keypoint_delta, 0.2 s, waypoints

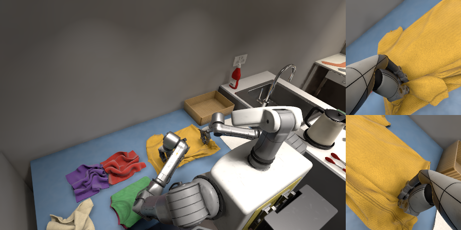R 288 1048 930, 20 94 -28, -53 35 77, 0, tips 18 49 132, 24 64 135, 7 61 135, -11 57 131. L 32 1045 771, 20 94 -28, 53 -34 -77, 0, tips 18 -46 133, 26 -62 136, 6 -62 135, -11 -56 132. Base. Camera 1081, 4 66 75, 100 -5 0

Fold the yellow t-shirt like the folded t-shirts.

R495494510499501499498500499t501516493i498485494m500493497r500500500 L499497500498502504503499497t502480491i497515494m500509496r500499500 B500500500
